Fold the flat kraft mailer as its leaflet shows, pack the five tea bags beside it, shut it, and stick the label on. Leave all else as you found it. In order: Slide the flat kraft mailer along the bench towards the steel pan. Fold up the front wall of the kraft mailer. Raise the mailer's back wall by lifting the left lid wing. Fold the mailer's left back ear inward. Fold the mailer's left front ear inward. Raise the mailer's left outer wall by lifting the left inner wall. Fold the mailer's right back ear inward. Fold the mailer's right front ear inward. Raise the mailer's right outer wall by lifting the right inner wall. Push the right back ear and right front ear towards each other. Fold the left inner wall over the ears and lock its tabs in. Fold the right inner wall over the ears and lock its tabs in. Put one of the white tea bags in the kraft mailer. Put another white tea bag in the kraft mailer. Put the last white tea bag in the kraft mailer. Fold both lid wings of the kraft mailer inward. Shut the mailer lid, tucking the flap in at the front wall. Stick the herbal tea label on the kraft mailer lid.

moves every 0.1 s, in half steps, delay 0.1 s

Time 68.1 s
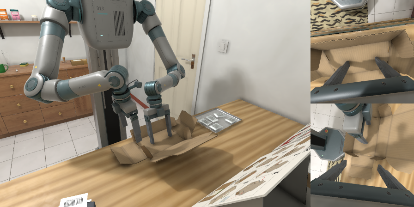C526 R477611404514598510556500417120e388566410 L512637427519595473582500557101e537576519

hold
hold
R488506483496470499460 L501512501
R473508474491442497460 L507496504
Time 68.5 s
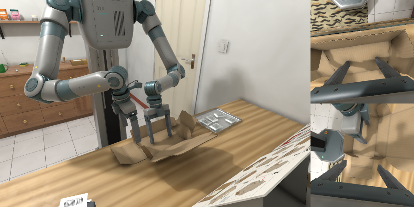C526 R477611404514598510557500418109e388565410 L512637427519595473582500557101e537576518

R460508464489418497460 L529492517e532490528
R456508462489410497465 L550492526
R457512467489406497500 L546506525
R460520469489406497500 L530524515
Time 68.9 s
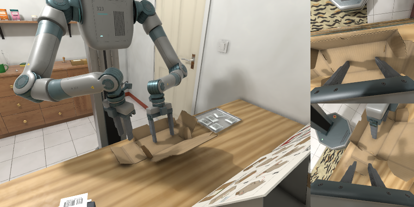C526 R470612398511599509588494453045e381560404 L517636429518595474582500557101e542575522

R467530474489406497500 L511532505
R471540475489406495500 L504530499
R478548476489406495500 L504530499
R484556482489406497500e472480486
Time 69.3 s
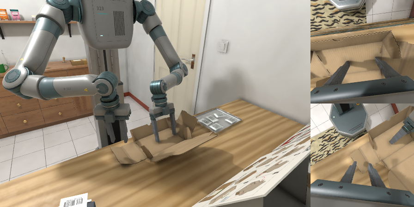C526 R464617395509599508599491504045e377555401 L518637430518595473582500557100e542575523

R487562485489404497500
R490564487489410497500
R494572489491434497500
R500574494
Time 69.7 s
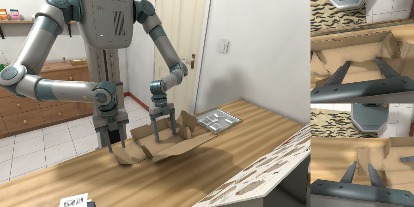C526 R462626393507600506586491550045e376554400 L518637430518595474582500557100e542575523

R507564498
R514544503
R520522508
R523506511
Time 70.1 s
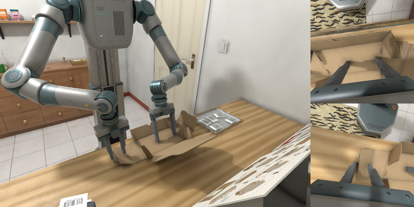C526 R463634394507600505582491556045e378556402 L518637430518595474582500557100e542575523

R524492512
R527482512497500500500
R531476517491500497500
R536476518482500493500
